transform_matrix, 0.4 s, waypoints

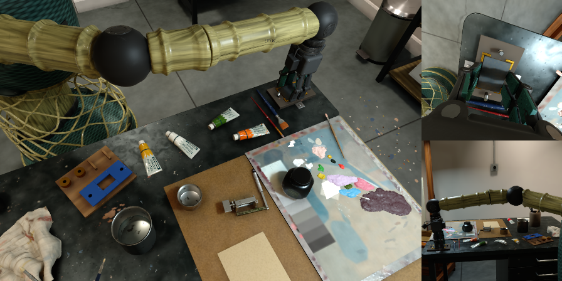R 903 140 732, -6 -5 -100, 73 -68 -1, 54. Base. Camera 930 -573 1430, -21 52 -83, 92 39 1
matrix: 0.675 0.735 -0.062 0.903 0.733 -0.678 -0.055 0.140 -0.082 -0.009 -0.997 0.732; gripper: 0.054
base: 0.000 0.000 0.000

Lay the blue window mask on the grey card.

matrix: 0.676 0.735 -0.062 0.903 0.733 -0.678 -0.051 0.140 -0.079 -0.011 -0.997 0.737; gripper: 0.064
